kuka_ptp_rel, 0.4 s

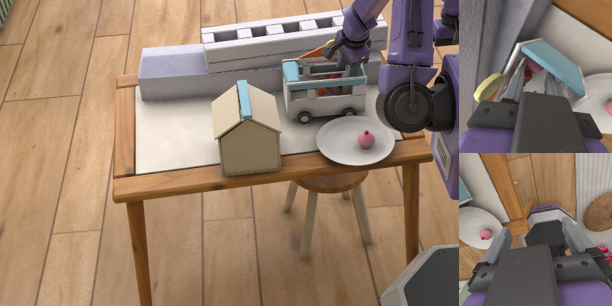R joints 117 11 71 97 89 89 -127, 422 43 677, 0 0 -100, 0 -100 0, 94. L joints 145 -9 -8 111 31 -20 -87, 542 274 609, 33 7 -94, -88 -34 -33, 38. Torso joints 421. Camera -974 560 1655, 76 3 -65, -4 -100 -8

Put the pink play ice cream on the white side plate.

R: PTP_REL {A1 0.02, A2 0.02, A3 0.01, A4 0.05, A5 -0.01, A6 -0.01, A7 0.03}
L: PTP_REL {A1 -4.31, A2 1.07, A3 0.41, A4 -2.36, A5 -0.96, A6 2.68, A7 -1.01}
